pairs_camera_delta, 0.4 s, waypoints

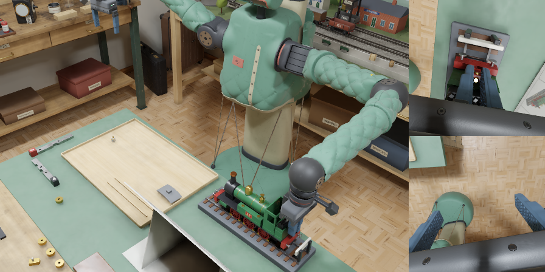R -410 -459 1809, 0 80 60, -79 -37 49, 110. L 252 262 1211, -2 79 61, -71 42 -57, 11. Base. Camera 1047, 1 -80 -60

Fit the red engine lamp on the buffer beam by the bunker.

R: position x=+0 y=+0 z=+0 rotation rx=-0.1 ry=+0.0 rz=+0.0 | L: position x=-1 y=+8 z=+6 rotation rx=+0.2 ry=-0.2 rz=+0.2 grip=-11 | base forward=+0 left=-1 turn_left=+0.0
